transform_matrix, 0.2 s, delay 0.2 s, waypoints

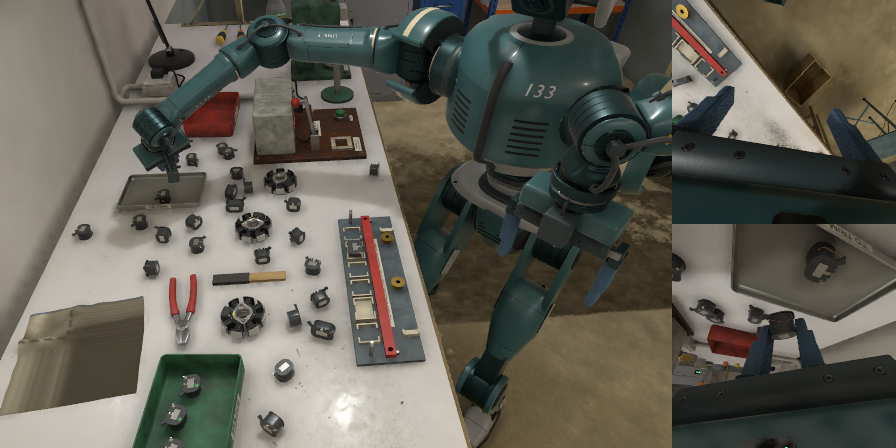R 448 -642 892, -26 -54 -80, 96 -14 -22, 27. L 351 225 1100, 0 0 -100, 0 100 0, 110. Base. Camera 847 340 1568, -52 -53 -67, -71 71 -1
right matrix: -0.003 0.964 -0.265 0.448 0.830 -0.145 -0.538 -0.642 -0.557 -0.222 -0.800 0.892; gripper: 0.027
left matrix: -1.000 -0.001 0.000 0.351 -0.001 1.000 0.000 0.225 0.000 0.000 -1.000 1.100; gripper: 0.110
base: 0.000 0.000 0.000

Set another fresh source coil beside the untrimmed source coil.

right matrix: -0.260 0.865 -0.429 0.391 0.960 0.181 -0.215 -0.529 -0.108 -0.468 -0.877 0.902; gripper: 0.000
left matrix: -1.000 -0.001 0.001 0.351 -0.001 1.000 0.000 0.225 -0.001 0.000 -1.000 1.101
